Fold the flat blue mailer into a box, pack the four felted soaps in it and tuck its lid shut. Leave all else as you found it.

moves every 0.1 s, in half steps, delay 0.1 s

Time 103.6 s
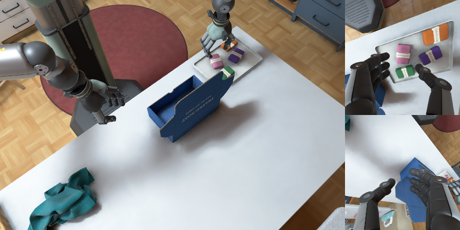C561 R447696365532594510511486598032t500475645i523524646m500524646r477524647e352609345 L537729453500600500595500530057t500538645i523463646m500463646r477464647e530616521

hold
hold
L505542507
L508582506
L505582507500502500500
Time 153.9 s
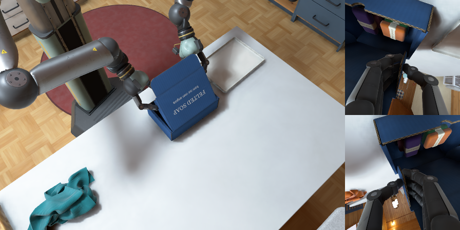C561 R478721382559568457575473560000t500493642i523507645m500509645r477511646e401637354 L519722414532568434573527563000t500508642i523492645m500492645r477490646e514646538

L504514505t500500499i500500499m500500501r500501500
L502512506t500501500i500499500m500499500r500500499
L500510507t500499500i500499500m500501500r500502499
Rt500508497i500495497 L502508509t500499500m500500499r500501499
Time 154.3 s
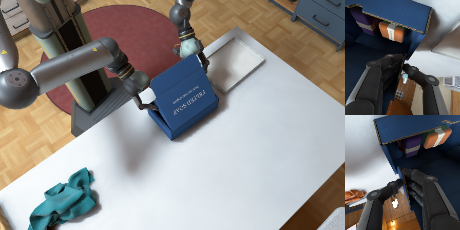C561 R478721382560568457575473560000t500493642i523507645m500509645r477511646e401637354 L519723414532568434573527563001t500509642i523492644m500491646r477488646e514646538

R499504506 L498500514t500500499i500498500m500499499r500500499
L482476536t500504499i500495500m500495499r500497499
L469454551499502498500t500511500i500490501m500490500r500493499
L480452543498510491500t500514501i500490502m500490501r500491500
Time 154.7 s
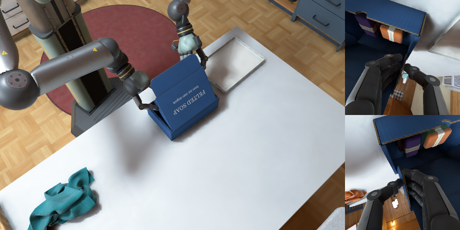C561 R478721382560568457575472560000t500493642i523508645m500509645r477511646e401638354 L517719419532569435573527563005t500512643i523489644m500489645r477486646e514645541

L497466525501520484500t500511502r500493501
L507474515500526480500t500505502i500496501m500496501r500497501e508482494
L510478513500528477500r500500501
L508482514501528479500i500498500
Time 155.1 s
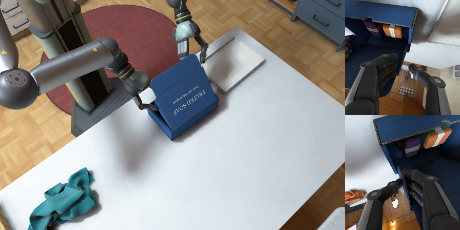C561 R478721382560568457575472560000t500493642i523507645m500509645r477511646e401638354 L516710424529564429586515549025t500523645i523481646m500480646r477478646e513638552

L508482514501528479500
L511484514499528478500
L510488513499528478500t500502500i500498500m500498500r500499500
Rm500493497 L510490513501528479500
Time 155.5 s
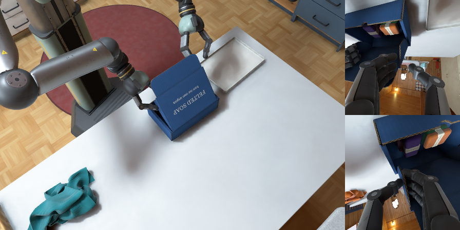C561 R478721382559568457575472560000t500493642i523508645m500509645r477511646e401638354 L518706426523560424596500529025t500523645i523479646m500479646r477479647e512635557

L510490510501528479500
L506490508500528480500r500499500
L503492508500528480500
L505492506501528479500
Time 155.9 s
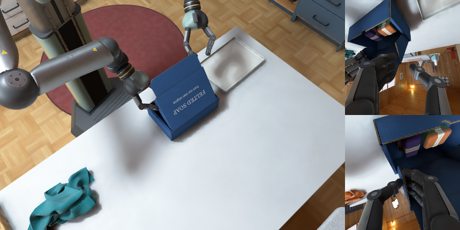C561 R478721382559568457575472560000t500493642i523508645m500509645r477511646e401638354 L519704427516558420598485508029t500524645i523478646m500478646r477478647e511632560

L504494505501528479500
L502494503500528480500
L503494500500528480500
L504494499501526479500e519496463
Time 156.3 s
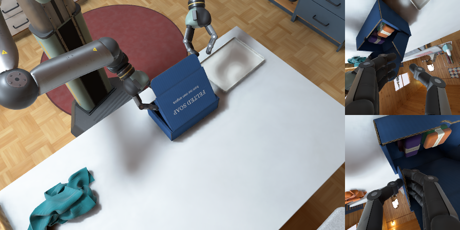C561 R478721382559568457575472560000t500493642i523508645m500509645r477511646e401638354 L519701427508556418594469488029t500524645i523478646m500478646r477478647e511630561

L503494498500526477500
L503494498499528478500
L504496499500528480500
L504496499501528479500
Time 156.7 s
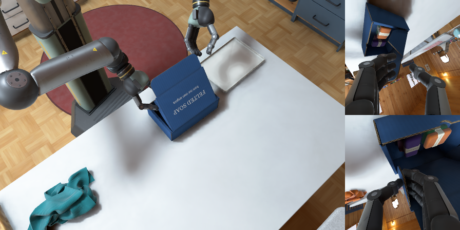C561 R478721382559568457575472560000t500493642i523507645m500509645r477511646e401638354 L520700426500556417583454469029t500524645i523478646m500478646r477478647e512628560

L502496499501528479500
L500498497500528480500
L498498497500528480500
L488500491501524482500
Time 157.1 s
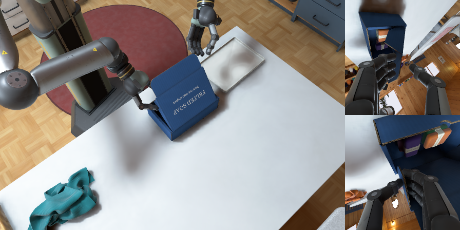C561 R478721382559568457575472560000t500493642i523507645m500509645r477511646e401638354 L520699425491557418567442453029t500524645i523478646m500478646r477478647e513627557

L474498479501520484500t500498500i500501500m500501500r500501500
L447500460500518487500t500497499r500502499e527504424
L425500444502516489500t500499500r500501500e530508407
L416502436500512490500t500498500i500501500m500501500r500502500e528512398
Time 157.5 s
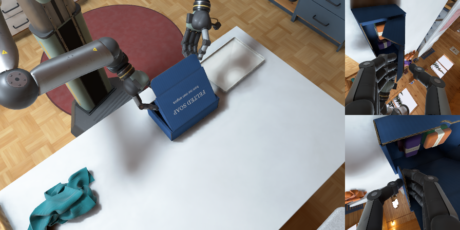C561 R478721382559568457575473560000t500493642i523508645m500509645r477511646e401638354 L509698416485559420553436444027t500523645i523478646m500479646r477479646e517627549

L418502439500510490500t500494498i500503499m500503499r500504499
L422500444t500498500i500502500m500502500r500503500
L432502451i500501500m500501500r500501500
L458502472t500491497i500504499m500505499r500505499
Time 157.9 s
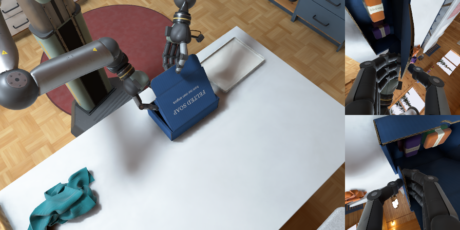C561 R478721382560568457575472560000t500493642i523507645m500509645r477511646e401638354 L492698403484559421547434441022t500520644i523480646m500480646r477481646e520630534

Lt500501501i500500501m500500501r500501501
Lt500500501m500499500r500501500
L502502506500502500500t500495499i500503499m500503499r500503499
Lt500501501i500501500m500501500r500501500
